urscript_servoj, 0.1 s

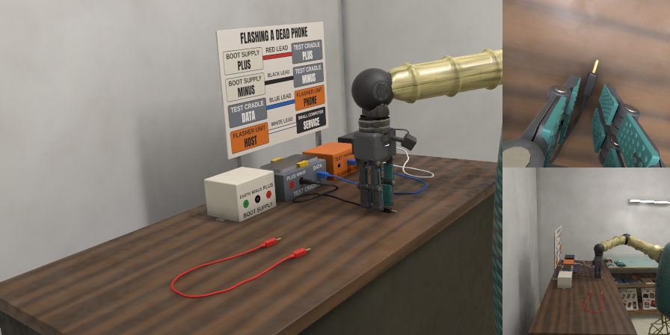R joints 104 63 77 124 -85 -87 -122, 604 -271 27, 0 0 -100, -4 100 0, 26. Torso joints 623. Base. Camera -106 685 400, 74 -63 -24, -67 -74 -8
servoj([1.8227, 1.0954, 1.3480, 2.1602, -1.4751, -1.5125, -2.1314])
rq_move(196)
set_torso([0.623])
set_base([0.000, 0.000, 0.0000])

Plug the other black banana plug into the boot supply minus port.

servoj([1.8186, 1.0954, 1.3423, 2.1622, -1.4822, -1.5045, -2.1300])
set_base([0.000, 0.000, 0.0005])
